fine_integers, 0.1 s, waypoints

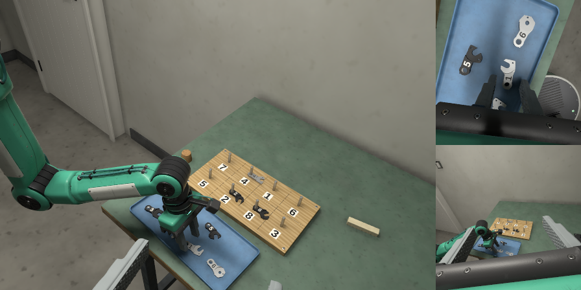R 553 -111 1341, 21 94 -26, 98 -21 3, 110. L 486 216 862, 20 -11 -97, -45 -89 1, 39. Camera 565 -244 1617, -4 73 -68, 99 11 6
55283,-11062,134075,-15725,-12987,-12329,11000,48579,21601,86160,29802,-7068,3454,3865

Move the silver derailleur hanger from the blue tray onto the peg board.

55294,-11105,134082,-15724,-12996,-12337,11000,48612,21657,85681,29832,-7082,3467,3865
